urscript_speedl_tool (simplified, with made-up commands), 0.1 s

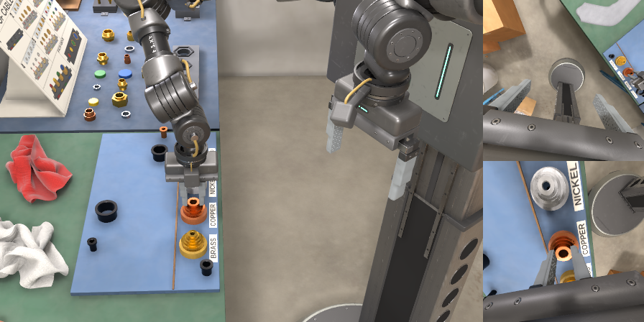R -89 957 995, 0 100 0, 100 0 6, 26. L 180 555 648, 0 100 0, -60 0 80, 110. Camera 1020, 1 65 76, 100 -2 0

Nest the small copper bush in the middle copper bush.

right: speedl(in_tool([0.000, 0.000, 0.000, 0.00, 0.00, 0.00]), a=5)
right: rq_move(160)
left: speedl(in_tool([0.000, 0.000, 0.000, 0.00, 0.00, 0.00]), a=5)
left: rq_move(0)
